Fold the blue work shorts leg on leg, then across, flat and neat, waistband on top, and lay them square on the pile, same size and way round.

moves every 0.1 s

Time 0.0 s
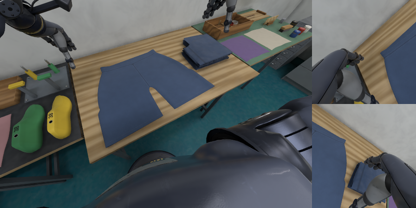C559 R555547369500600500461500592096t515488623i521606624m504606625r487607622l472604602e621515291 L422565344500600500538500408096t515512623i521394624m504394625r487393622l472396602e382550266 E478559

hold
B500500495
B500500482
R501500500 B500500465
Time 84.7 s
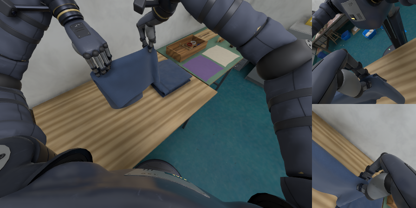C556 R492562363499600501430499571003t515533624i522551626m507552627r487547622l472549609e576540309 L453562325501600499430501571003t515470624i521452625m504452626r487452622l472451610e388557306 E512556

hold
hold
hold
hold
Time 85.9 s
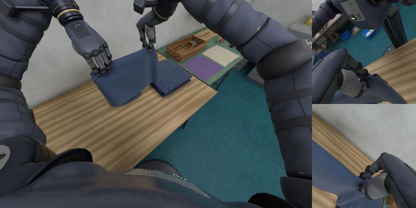C556 R492562363499600501430499571003t515533624i522551626m507552627r487547622l472549609e576540309 L453562325501600499430501571003t515470624i521452625m504452626r487452622l472451610e388557306 E512556

hold
hold
hold
hold
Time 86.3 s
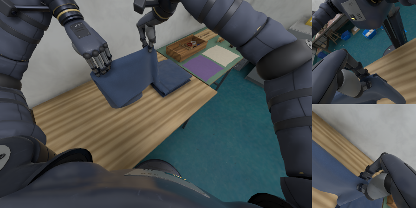C556 R492562363499600501430499571003t515533624i522551626m507552627r487547622l472549609e576540309 L453562325501600499430501571003t515470624i521452625m504452626r487452622l472451610e388557306 E512556

hold
hold
hold
hold
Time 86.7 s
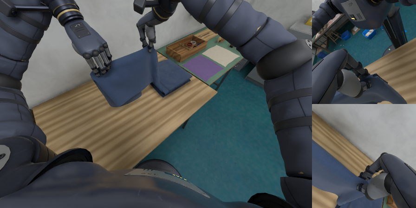C556 R492562363499600501430499571003t515533624i522551626m507552627r487547622l472549609e576540309 L453562325501600499430501571003t515470624i521452625m504452626r487452622l472451610e388557306 E512556

hold
hold
hold
hold
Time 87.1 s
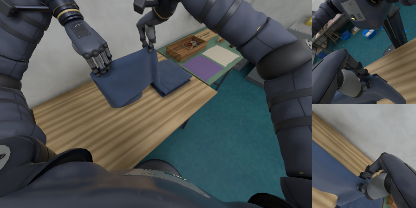C556 R492562363499600501430499571003t515533624i522551626m507552627r487547622l472549609e576540309 L453562325501600499430501571003t515470624i521452625m504452626r487452622l472451610e388557306 E512556

hold
hold
hold
hold
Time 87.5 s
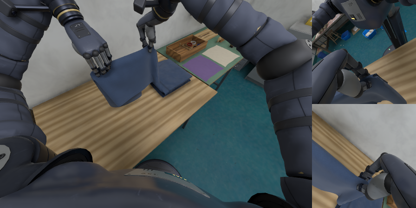C556 R492562363499600501430499571003t515533624i522551626m507552627r487547622l472549609e576540309 L453562325501600499430501571003t515470624i521452625m504452626r487452622l472451610e388557306 E512556

hold
hold
hold
hold
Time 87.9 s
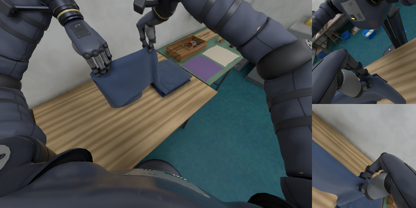C556 R492562363499600501430499571003t515533624i522551626m507552627r487547622l472549609e576540309 L453562325501600499430501571003t515470624i521452625m504452626r487452622l472451610e388557306 E512556

B500500499
B500500493
B500500481
L502499500 B500500467
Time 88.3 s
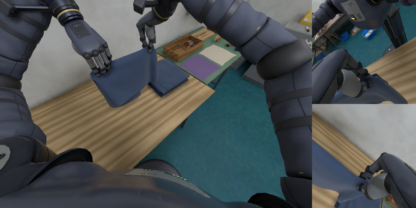C556 R492562363499600501430499571003t515533624i522551626m507552627r487547622l472549609e576540310 L453562325501600499430501571003t515470624i521452625m504452626r487452622l472451610e387557305 E512556

R503499500 B500500455
R504499500 B500500446
B500500438
L501499499 B500500432
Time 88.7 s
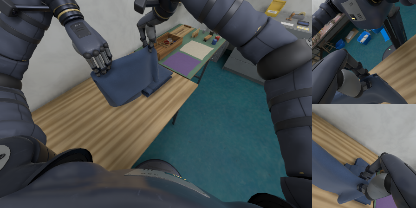C556 R492562363499600501430499571003t514533624i522551626m507552627r487547622l472549609e574540311 L454562325501600499430501571003t515470624i521452625m504452626r487452622l472451610e386557303 E512556

R501500499 B500500427
B500500425
Rm498484492 B500500425
B500500428
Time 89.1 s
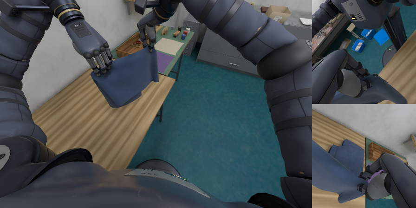C556 R493562363499600501430499571003t513533624i522551626m507553628r487547622l472549609e574540311 L454562325501600499430501571002t516469624i521452625m504452626r487452622l472451610e385557303 E512556

B500500432
Rm498484491 B500500438
Ri496476488 B500500447
Rt507541480 B500500457
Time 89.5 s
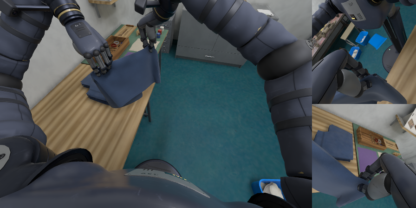C556 R493562363499600501430498571003t512534624i522550626m504552627r487547622l472549609e575540310 L454562325500600499430501571002t516469624i521452625m504452626r487452622l472451610e386557305 E512556

R499499500 B500500469
R498499499m502483491 B500500481
L498500499
R498499499t508541479 L497500499 B504500499
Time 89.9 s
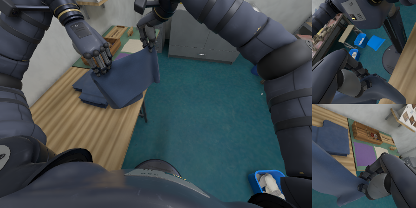C556 R492562363499600501430498571003t512534624i522551626m503552627r487547622l472549609e576540309 L454562325500600499430501571002t516469624i521452625m504452626r487452622l472451610e388557306 E512556

R498499500 L498499499 B511500501
B520500501
B527500501
B534500500
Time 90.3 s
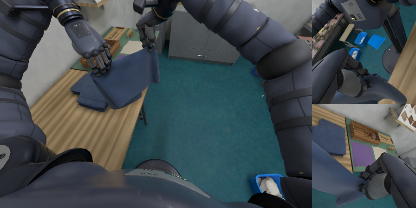C556 R492562363499600501430498571003t512534624i522551626m503552627r487547622l472549609e576540307 L453562325501600499430501571002t516469624i521452625m504452626r487452622l472451610e387557305 E512556

B540500500
B546500500
B552500500
B557500500
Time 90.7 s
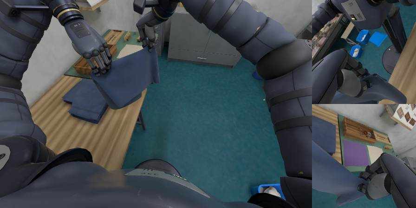C556 R492562363499600501430498571003t512534624i522551626m503552627r487547622l472549609e576540306 L453562325501600499430501571002t516469624i521452625m504452626r487452622l472451610e387557304 E512556

B561500500
B564500500
B567500500
B569500500
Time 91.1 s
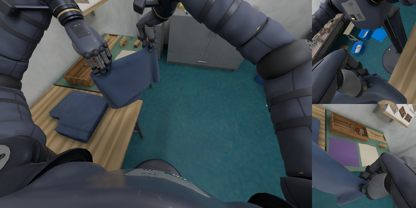C556 R492562363499600501430499571003t512534624i522551626m503552627r487547622l472549609e575540305 L453562325501600499430501571002t516469624i521452625m504452626r487452622l472451610e387557303 E512556

B570500500
B570500500
B570500500
B568500500
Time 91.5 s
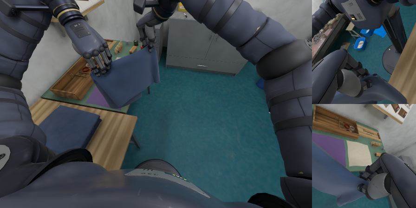C556 R492562363499600501430499571003t512534624i522551626m503552627r487547622l472549609e575540305 L453562325501600499430501571002t516469624i521452625m504452626r487452622l472451610e387557302 E512556

B566500500
B563500500
B559500500
B554500500
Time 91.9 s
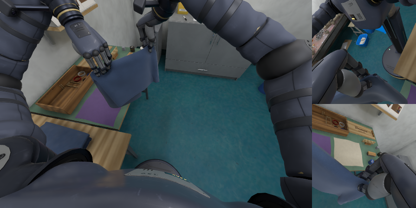C556 R492562363499600501430499571003t512534624i522551626m503552627r487547622l472549609e575540305 L453562325501600499430501571002t516469624i521452625m504452626r487452622l472451610e387557303 E512556

B548500500
B543500500
B537500500
B530500500
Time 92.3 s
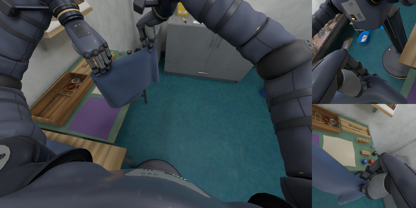C556 R492562363499600501430499571003t512534624i522551626m503552627r487547622l472549609e576540307 L453562325501600499430501571002t516469624i521452625m504452626r487452622l472451610e387557304 E512556

B522500500
B515500500
B508500500
B502500501
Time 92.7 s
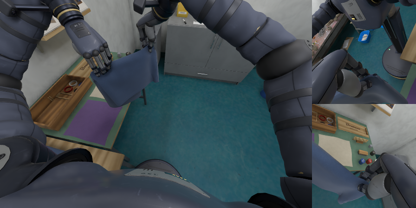C556 R492562363499600501430499571003t512534624i522551626m503552627r487547622l472549609e576540308 L453562325501600499430501571002t516469624i521452625m504452626r487452622l472451610e388557306 E512556

B499500505
B499500512
B500500519
B500500525
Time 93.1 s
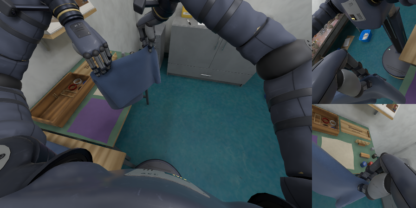C556 R492562363499600501430498571003t512534624i522551626m503552627r487547622l472549609e577540308 L453562325500600499430501571002t516469624i521452625m504452626r487452622l472451610e388557307 E512556

L499500500 B500500530
B500500536
B500500541
R499499499 B500500546
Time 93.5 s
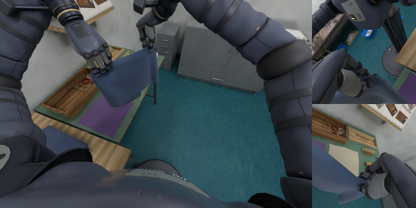C556 R492562363499600501430499571003t512534624i522551626m502552627r487547622l472549609e577540308 L453562325500600499430501571002t516469624i521452625m504452626r487452622l472451610e389557308 E512556

B500500551
B500500556
L499499499 B500500560
B500500564
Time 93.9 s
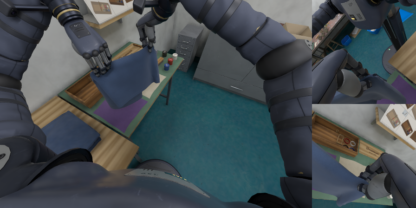C556 R492562363499600501430499571003t513534624i522551626m502552627r487547622l472549609e578540307 L453562325501600499430501571002t516469624i521452625m504452626r487452622l472451610e390557309 E512556

R499499499 B500500568
B500500572
B500500574
L499500499 B500500577
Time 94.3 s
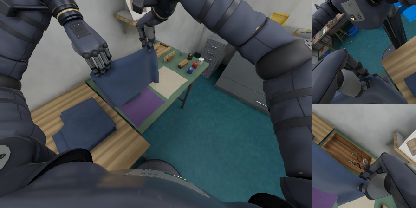C556 R492562363499600501430499571003t514534624i522551626m502552627r487547622l472549609e578540307 L453562325501600499430501571002t515469624i521452625m504452626r487452622l472451610e390557309 E512556

B500500579
B500500582
B500500583
B500500584
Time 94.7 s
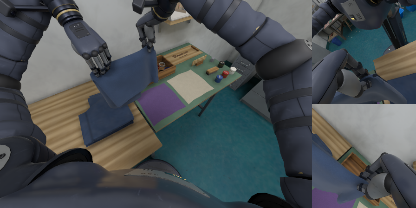C556 R492562363499600501430499571003t514534624i522551626m502552627r487547622l472549609e578540306 L453562325501600499430501571002t515469624i521452625m504452626r487452622l472451610e390557309 E512556

B500500584
B500500585
B500500585
Ri496475487 B500500584
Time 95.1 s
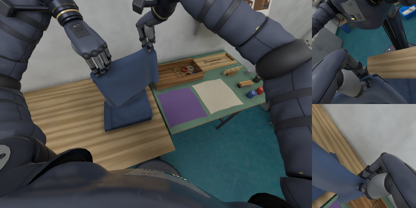C556 R492562363499600501430499571003t515534625i522551626m502551627r487547622l472549609e578540306 L453562325501600499430501571002t515469624i521452625m504452626r487452622l472451610e390557309 E512556

B500500582
B500500581
B500500579
B500500576
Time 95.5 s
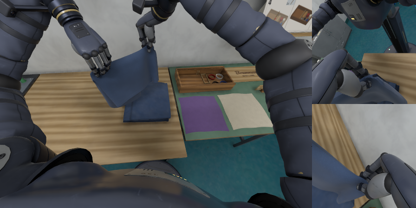C556 R492562363499600501430499571002t516534625i522552626m502551627r487547622l472549609e578540307 L453562325501600499430501571002t514469624i521452625m504452626r487452622l472451610e390557309 E512556

B500500573
B500500571
L501499499 B500500567
B500500563
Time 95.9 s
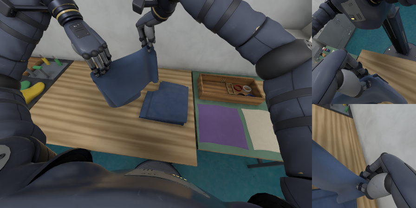C556 R492562363499600501430499571002t516534625i522552626m502551627r487547622l472549609e578540307 L453562325501600499430501571002t514469624i521452625m504452626r487452622l472451610e389557308 E512556

B500500558
B500500554
B500500549
L501499500 B500500544
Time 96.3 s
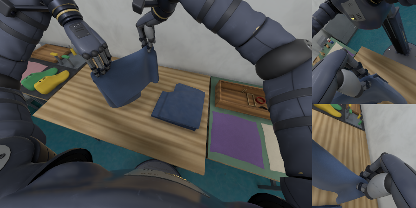C556 R492562363499600501430499571002t517534625i522552626m502551627r487547622l472549609e577540308 L453562325501600499430501571002t514469624i521452625m504452626r487452622l472451610e389557308 E512556

R502499499 B500500539
B500500534
B500500528
B500500522
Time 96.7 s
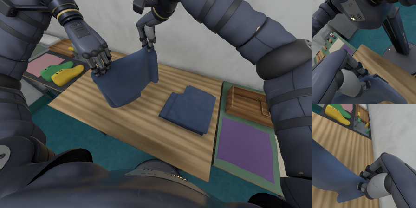C556 R492562363499600501430499571002t517534625i522552626m502551627r487547622l472549609e577540308 L453562325501600499430501571002t514469624i521452625m504452626r487452622l472451610e388557307 E512556

B500500516
R502500500 L502499500 B500500510
hold
hold
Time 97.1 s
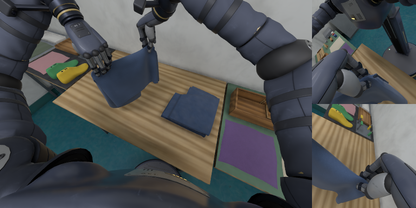C556 R492562363499600501430499571002t517534625i522552626m502551627r487547622l472549609e576540309 L453562325501600499430501571002t514469624i521452625m504452626r487452622l472451610e388557306 E512556

hold
hold
hold
hold
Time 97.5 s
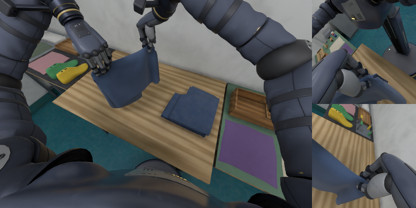C556 R492562363499600501430499571002t517534625i522552626m502551627r487547622l472549609e576540309 L453562325501600499430501571002t514469624i521452625m504452626r487452622l472451610e388557306 E512556

hold
hold
hold
hold
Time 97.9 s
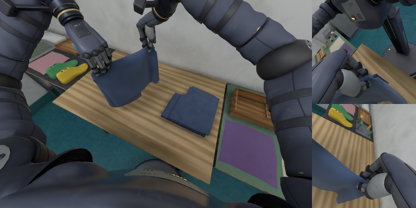C556 R492562363499600501430499571002t517534625i522552626m502551627r487547622l472549609e576540309 L453562325501600499430501571002t514469624i521452625m504452626r487452622l472451610e388557306 E512556

hold
hold
hold
hold
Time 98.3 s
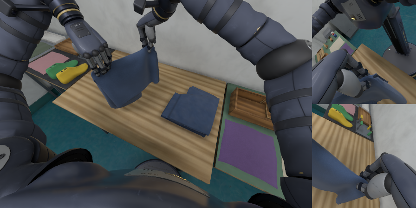C556 R492562363499600501430499571002t517534625i522552626m502551627r487547622l472549609e576540309 L453562325501600499430501571002t514469624i521452625m504452626r487452622l472451610e388557306 E512556

hold
hold
hold
hold
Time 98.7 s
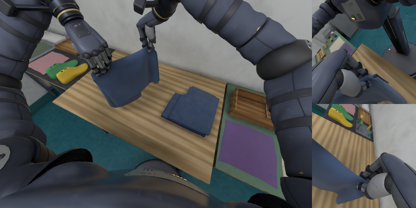C556 R492562363499600501430499571002t517534625i522552626m502551627r487547622l472549609e576540309 L453562325501600499430501571002t514469624i521452625m504452626r487452622l472451610e388557306 E512556

hold
hold
hold
hold
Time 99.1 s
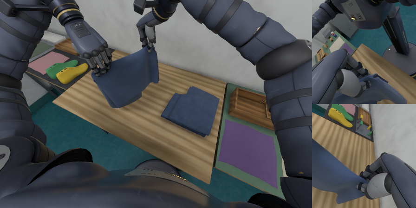C556 R492562363499600501430499571002t517534625i522552626m502551627r487547622l472549609e576540309 L453562325501600499430501571002t514469624i521452625m504452626r487452622l472451610e388557306 E512556

hold
hold
hold
hold
R502501502500499500500 L504501501500499500500
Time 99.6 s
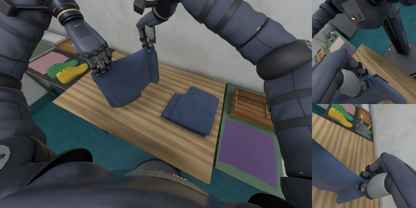C556 R492562363499600501430499571002t517534625i522552626m502551627r487547622l472549609e576540309 L454562325501600499430501571002t514469624i521452625m504452626r487452622l472451610e388557306 E512556

R505502505 L507502503
R508503508501498499500 L510503505499498501500
R509504510501497499500 L513504506499497501500
R510505512501497499500 L515505507500497501500
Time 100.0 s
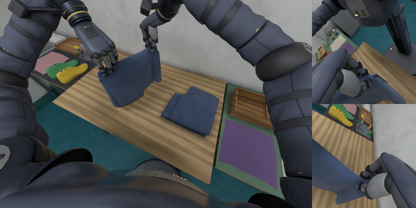C556 R495564367500600502427499569002t517534625i522552626m502551627r487547622l472549609e577542309 L458564328500600498427501569002t514469624i521452625m504452626r487452622l472451610e390558309 E512556

R511506513501497499500 L517506507500496501500
R512506514501496499500 L519506508499496501500
R514507516501495499500 L520507510499496501500
R515508517502495499500 L522507511499495501500
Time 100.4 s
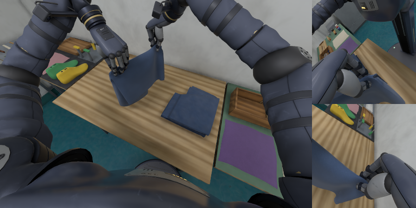C556 R501567374502600504423499564002t517535625i522552626m502551627r487547622l472549609e577544309 L467567332498600496423501564002t514469624i521452625m504452626r487452622l472451610e396560314 E512556

R515508517502496499500 L523508511499495501500
R515507518502496499500 L524508511499495501500
R515508518502495498500 L524508511499495501500
R515508517502495498500 L524507511500495501500
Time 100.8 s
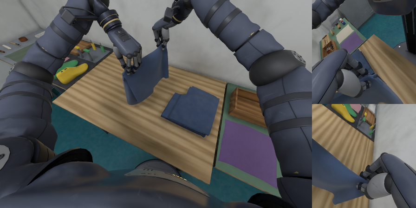C556 R508571382503600507419499558002t518535625i522552626m502551627r487547622l472549609e576546309 L477571337497600494419501558002t514469624i521452625m504452626r487452622l472451610e403561319 E512556

R514508517501495499500 L523508511500495501500
R514507516501495499500 L522507511499495500500
R513507515502496498500 L521507510499496500500e515500508
R512506514502496498500 L520507509499496501500e513497507
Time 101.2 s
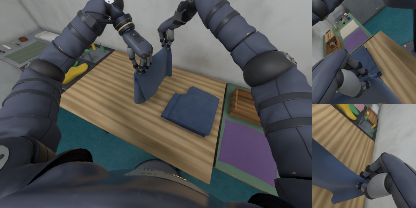C556 R513575390505599509415500553002t518535625i522552626m502551627r487547622l472549609e573548310 L487575342496600492415501553002t513469624i521452625m504452626r487452622l472451610e411562323 E512556

R511505513501496499500 L518505508500496501500e514499507
R509504512501497499500 L515505507500497501500e513501506
R508504510502497499500 L513504507500497500500
R506503507 L511503505500498500500
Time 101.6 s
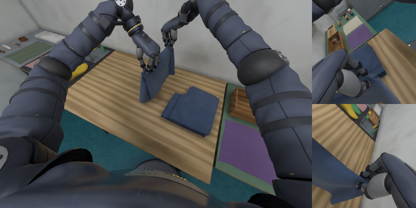C556 R517577395505599511412500548002t518535625i522552626m502551627r487547622l472549609e569547311 L493577346495600491412500548002t513469624i521452625m504452626r487452622l472451610e416562326 E512556

R505502505501499499500e496494501 L508502503500498501500
R503501503 L505501501
R501499501500499500500
hold
